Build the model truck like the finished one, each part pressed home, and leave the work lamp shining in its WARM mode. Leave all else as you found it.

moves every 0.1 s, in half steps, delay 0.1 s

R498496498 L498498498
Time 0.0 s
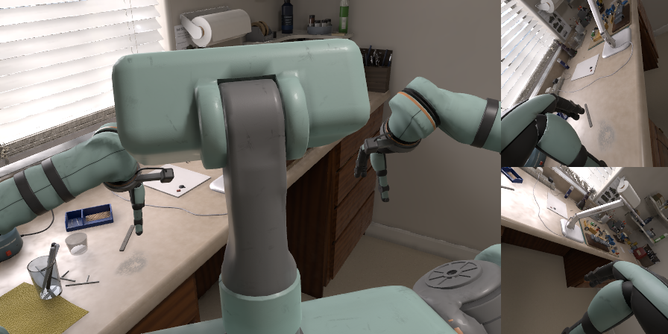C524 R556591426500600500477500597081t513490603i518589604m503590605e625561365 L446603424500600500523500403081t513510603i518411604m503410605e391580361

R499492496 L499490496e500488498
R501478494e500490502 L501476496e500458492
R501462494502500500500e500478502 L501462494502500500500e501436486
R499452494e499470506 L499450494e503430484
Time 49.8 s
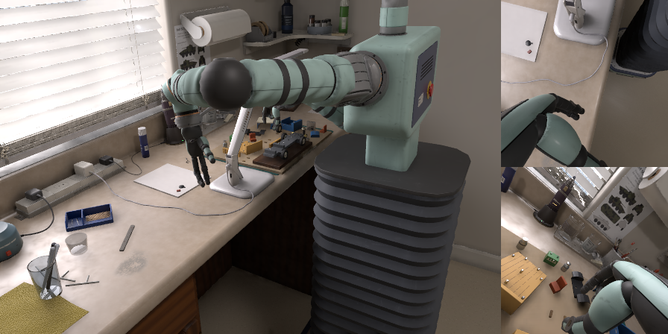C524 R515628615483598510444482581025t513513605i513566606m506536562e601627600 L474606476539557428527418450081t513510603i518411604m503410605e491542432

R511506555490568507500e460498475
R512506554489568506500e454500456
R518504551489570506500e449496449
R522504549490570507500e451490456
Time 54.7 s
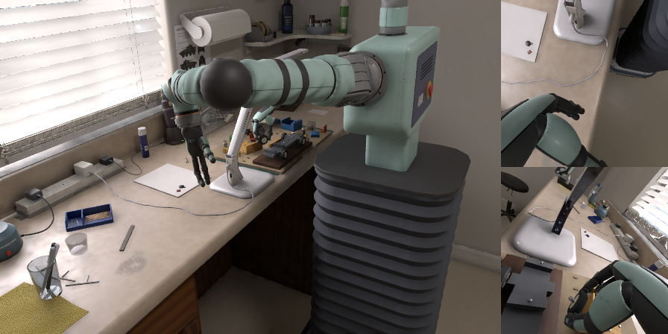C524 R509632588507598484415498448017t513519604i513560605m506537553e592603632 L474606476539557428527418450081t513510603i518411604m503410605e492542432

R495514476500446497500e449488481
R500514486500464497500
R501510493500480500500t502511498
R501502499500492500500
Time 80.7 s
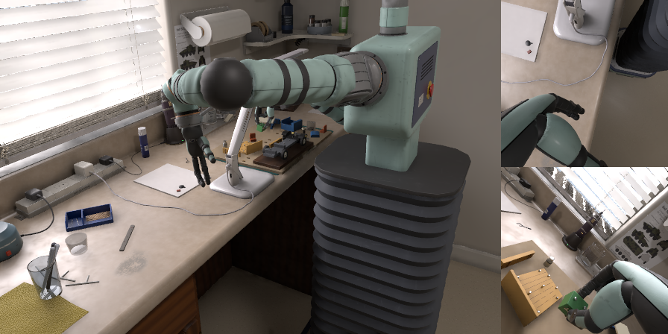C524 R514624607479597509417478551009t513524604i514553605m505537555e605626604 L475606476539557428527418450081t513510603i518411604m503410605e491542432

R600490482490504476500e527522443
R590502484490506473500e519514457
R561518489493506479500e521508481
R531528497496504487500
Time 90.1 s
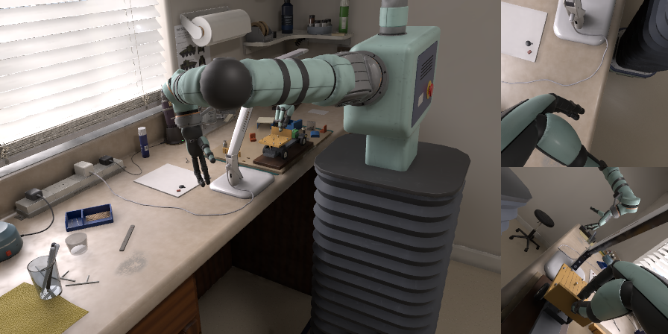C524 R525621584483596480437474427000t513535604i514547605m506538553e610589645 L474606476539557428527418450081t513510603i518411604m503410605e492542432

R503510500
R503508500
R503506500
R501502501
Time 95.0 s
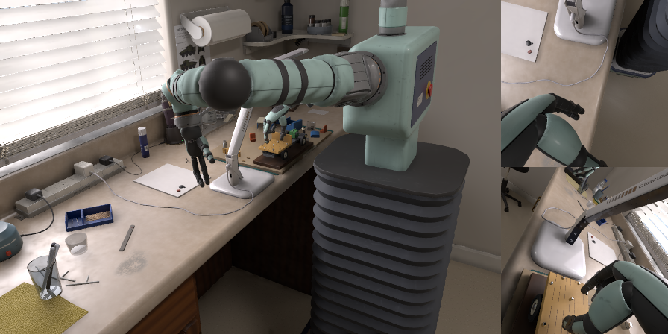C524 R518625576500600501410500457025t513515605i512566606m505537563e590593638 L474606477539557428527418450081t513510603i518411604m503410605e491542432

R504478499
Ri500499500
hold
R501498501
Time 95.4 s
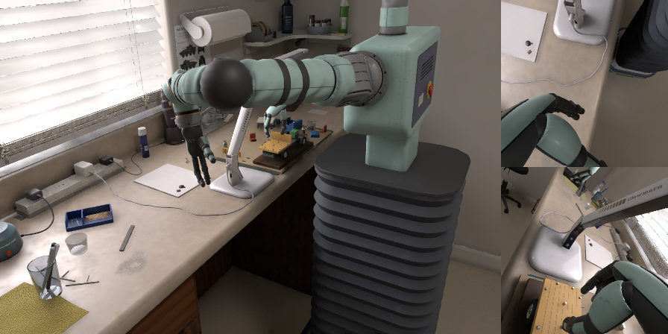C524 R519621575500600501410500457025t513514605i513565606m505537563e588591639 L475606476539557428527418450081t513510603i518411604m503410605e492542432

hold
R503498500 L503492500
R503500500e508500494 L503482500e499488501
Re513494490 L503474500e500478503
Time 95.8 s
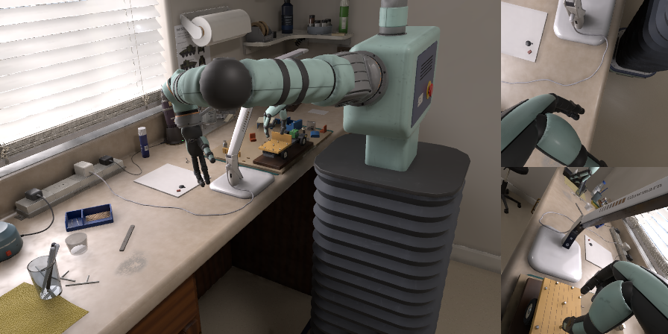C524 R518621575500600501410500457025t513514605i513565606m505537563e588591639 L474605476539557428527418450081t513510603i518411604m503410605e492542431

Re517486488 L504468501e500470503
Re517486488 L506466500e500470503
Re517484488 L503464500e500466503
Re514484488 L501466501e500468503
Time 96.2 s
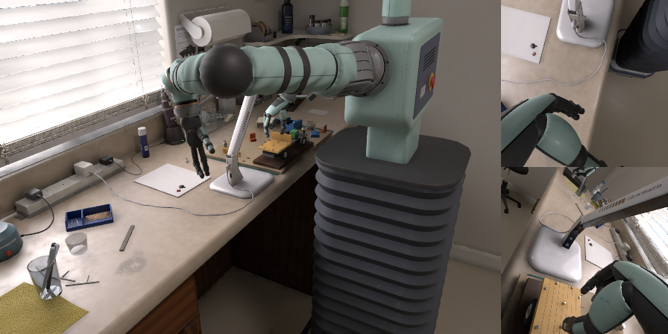C524 R518621575500600501410500457025t513514605i513565606m505537563e591588637 L475599476539557428527418450081t513510603i518411604m503410605e492536431

R503498500e514484488 L501466501e500470503
Re511486491 L503472500e499474501
Re508488494 L503478500e499480501
R503496500 L503488500e500490500
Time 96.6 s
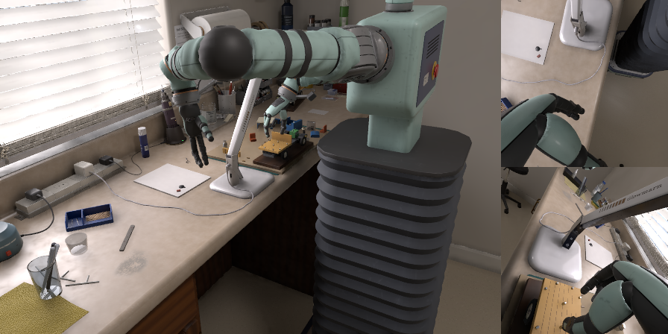C524 R518621575500600501410500457025t513514605i513565606m505537563e594584634 L474592476539557428527418450081t513510603i518411604m503410605e492528432

R503496500
hold
hold
hold
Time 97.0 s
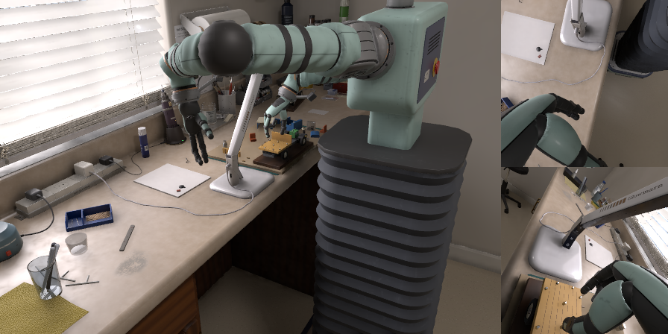C524 R518621575500600501410500457025t513514605i513565606m505537563e594584634 L474591476539557428527418450081t513510603i518411604m503410605e492528432

hold
Re505514491
Re516542471
Re522562451
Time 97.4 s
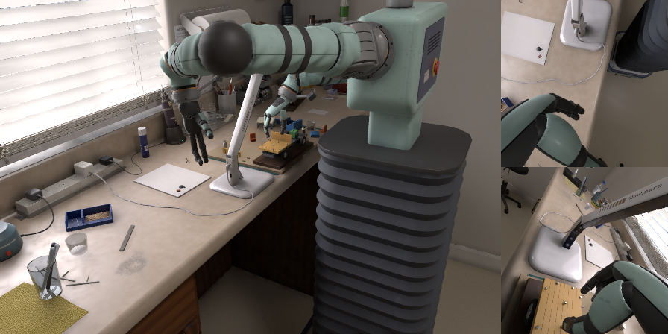C524 R518621575500600501410500457025t513514605i513565606m505537563e596588631 L474591476539557428527418450081t513510603i518411604m503410605e492527432

Re523568439
Re520562436
hold
Re503512486
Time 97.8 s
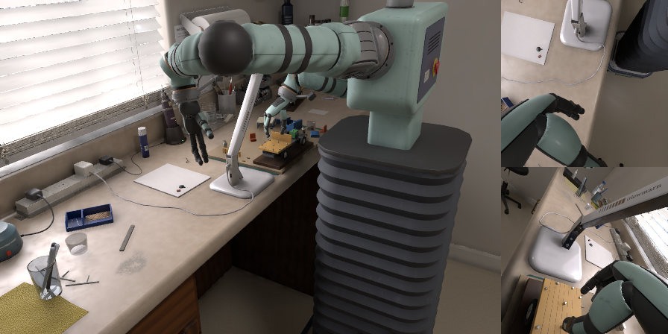C524 R519621575500600501410500457025t513514605i513565606m505537563e600600620 L474591476539557428527418450081t513510603i518411604m503410605e492527432

hold
L503496503
hold
R503494503499502501500t500496500i500503500
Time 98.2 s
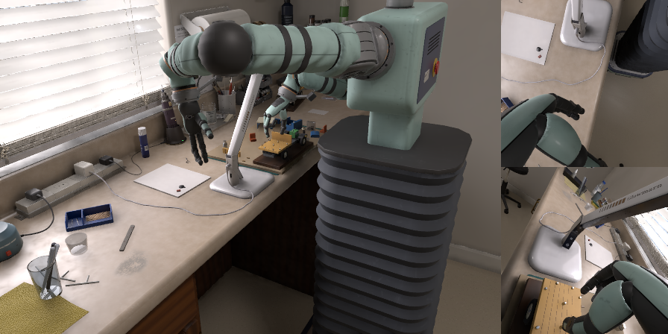C524 R518621575500600501410500457025t513514605i513565606m505537563e600600619 L474591476539557428527418450081t513510603i518411604m503410605e492528432

R504484504499506504500t500491500i500509500
R507478513497516506500t500486500i500514500
R512484531493534510500
R517492546493550516500
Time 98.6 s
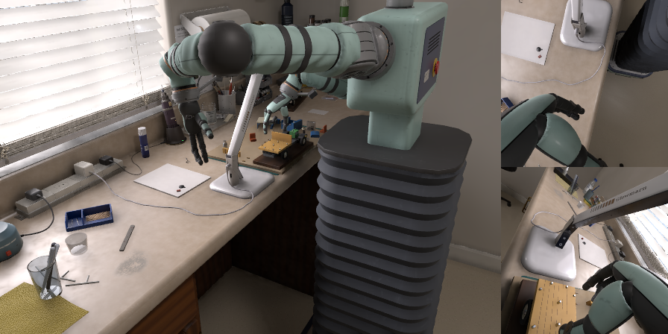C524 R519618577496600499406496466041t512504605i512576606m505537563e601600619 L474591476539557428527418450081t513510603i518411604m503410605e492527432

R521496556493560519500
R524498562496568518500
R524502565499570516500 L503496500
R524504565500570514500
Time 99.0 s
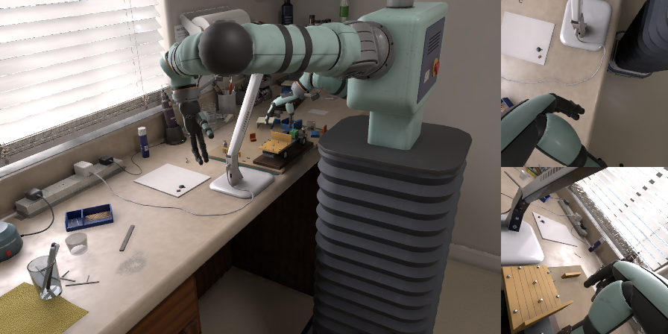C524 R523618592481598500404482519047t513499605i513579606m505537563e618608610 L475591476539557428527418450081t513510603i518411604m503410605e492527432

R523506566502572510500
R523510566503572506500
R521512567501572501500
R521512567500572500500e472516437
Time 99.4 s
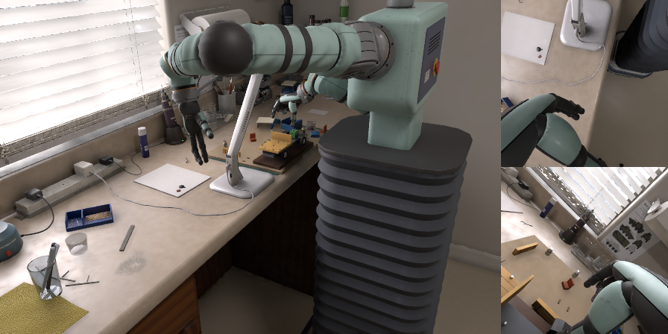C524 R527620605479597510424477561047t512499605i513579606m505537563e622613598 L474591476539557428527418450081t513510603i518411604m503410605e492528432

R523512569500574497500e463508467
R521512570497574494500e453500488
R518514570494572494500e445496497
R518514570493572496500e439496494
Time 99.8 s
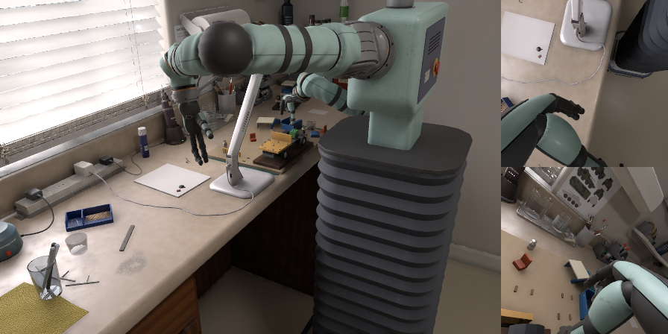C524 R532624621489598516467481593047t512499605i513579606m505537563e614615590 L474591476539557428527418450081t513510603i518411604m503410605e492528432

R518512570491572497500e432494479
R518510568489570497500e423490470
R518512565487570499500e422482486
R517514563486570500500e427476510
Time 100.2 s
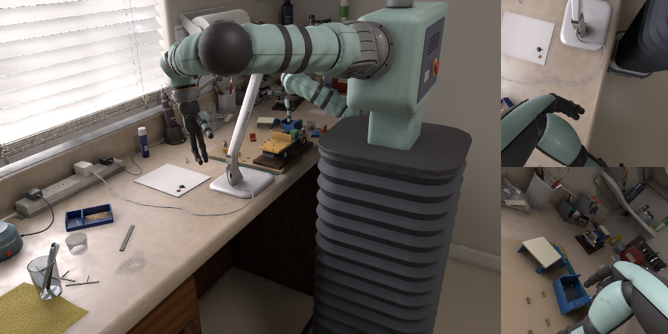C524 R536627636499599511520490597047t512499605i513579606m505537563e600614586 L474591476539557428527418450081t513510603i518411604m503410605e492527432

R515510562487568502500e434470528
R514510555489558503500e446472534
R509512537492540503500e465480525
R506512520496524501500
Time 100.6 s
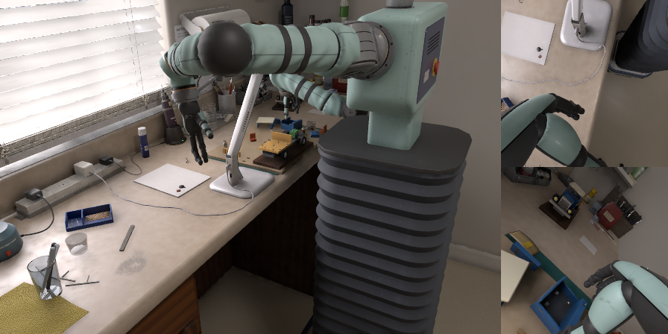C524 R539631649500600500565500576047t512499605i513579606m505537563e585607591 L474591477539557428527418450081t513510603i518411604m503410605e492528432

R504504507
hold
R503496500501500501500
hold
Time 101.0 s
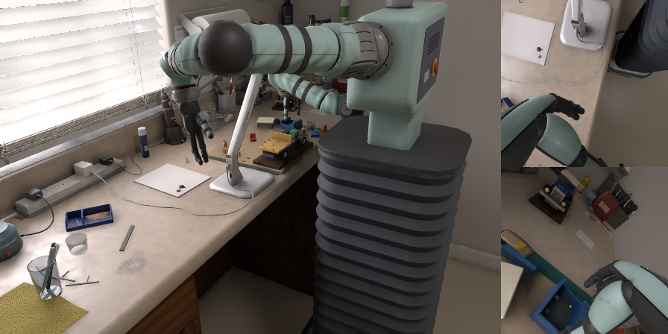C524 R539632650500600500568500573047t512499605i513579606m505537563e583607592 L474591476539557428527418450081t513510603i518411604m503410605e492527432

R501504501
R503516500
R503526500
R503530500
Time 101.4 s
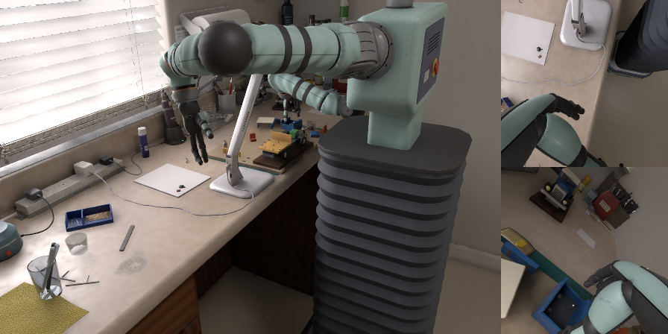C524 R539635650500600500568500573047t512499605i513579606m505537563e585607592 L474591476539557428527418450081t513510603i518411604m503410605e492527432

R503528500
R503518500500500500500
R501508499t500503500i500498500
Rt500509500i500492500
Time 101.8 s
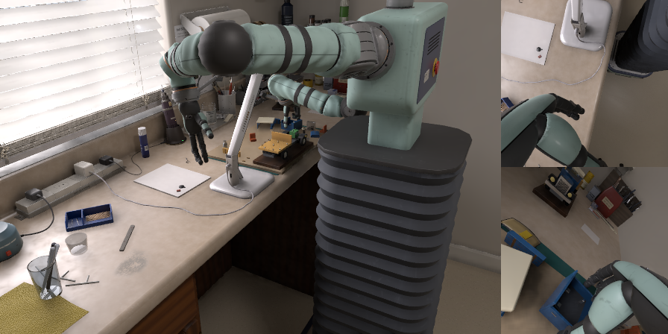C524 R539640650500600501568499573047t512499605i513579606m505537563e586607593 L474591476539557428527418450081t513510603i518411604m503410605e492527432

R503498500t500502500i500499500
Rt500508500i500493500m500500498
Rt500501500i500499500m500499500
Rt500503500i500498500
Rt500503500i500497500
Rt501513499i501488499m500500498
Rt502521498i502479498m500500497
Rt502522497i502478497
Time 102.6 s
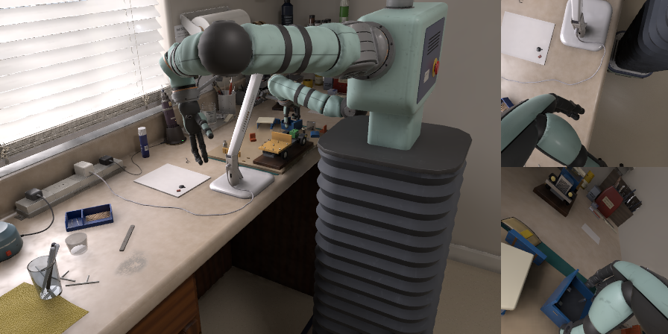C524 R539640650500600501568500573035t513507605i513572606m505536562e586608593 L474591476539557428527418450081t513510603i518411604m503410605e492527432

R503494500500498500500t501524496i502476496m500500497
R501482496501492499500
R498470484504482499500m500500497
R495464462510464498500e538516492
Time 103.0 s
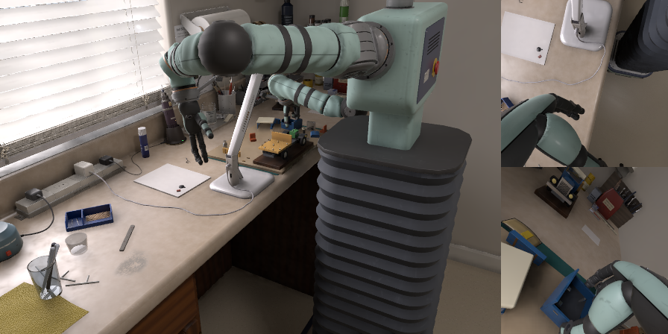C524 R539638649501600501564498577034t513508605i513571605m505536558e587608592 L474591476539557428527418450081t513510603i518411604m503410605e492527432

R492460439514446500500m500500497e559524493
R494454425513434501500e571524499
R497452417510430501500e572518508
R495452412506428503500t502524496m500501498e567510517
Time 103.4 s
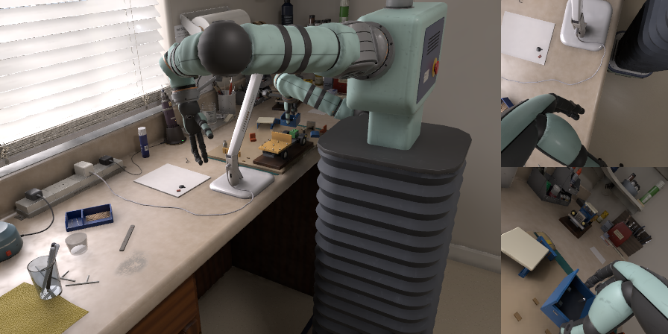C524 R537629635498599511527490596034t513508605i513571605m505536555e602613592 L474591476539557428527418450081t513510603i518411604m503410605e492527432

R495454412501426504500e559504526
R497458411499426501500e549498530
R494466411494426497500e533494532
R491476414491426495500e518490534
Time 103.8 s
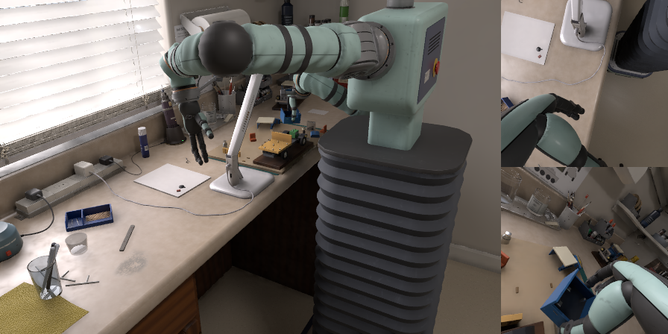C524 R535619615490599510472488595034t513508605i513571605m505537553e613613598 L474591476539557428527418450081t513510603i518411604m503410605e492527432

R488486417493428490500e504488537
R484500424496432487500e492484540
R485512438496440487500e488482541
R488520461497458492500e494484538
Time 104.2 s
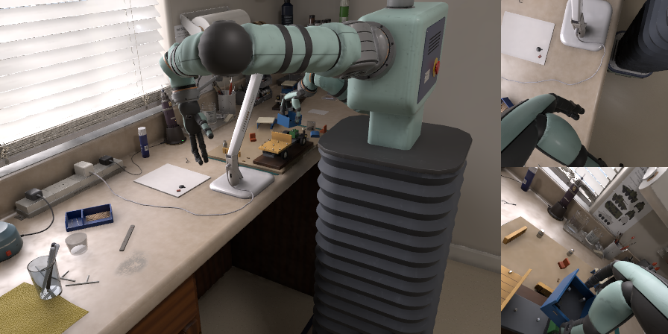C524 R532618599494600503431494572034t513508605i513571605m505537553e613611604 L474591476539557428527418450081t513510603i518411604m503410605e492528432

R493520482499476496500e498486528
R500512494
hold
hold
